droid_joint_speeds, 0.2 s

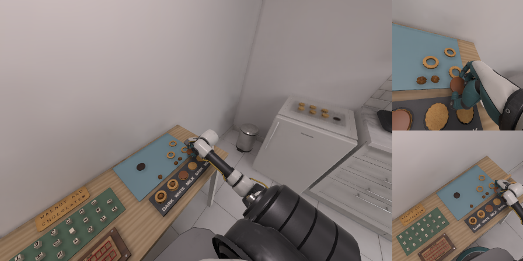R joints 4 32 106 28 -67 30, 483 -366 45, 8 23 -97, 96 -29 1, 27, tips 16 18 107, 17 76 108, 6 45 64, -10 41 58, -22 41 52. Torso joints 399. Base. Camera 62 -59 661, 58 -49 -65, -64 -77 1

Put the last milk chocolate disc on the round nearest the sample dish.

[-0.65, 0.74, 0.29, 0.44, 0.50, 0.38, 0.88, 0.000, 0.000, 0.000, 0.000, 0.000, 0.000, 0.000, 0.000, 0.000, 0.000, 0.000, 0.000, 0.000, 0.000, 0.000, 0.000, 0.000, 0.000, 0.00]
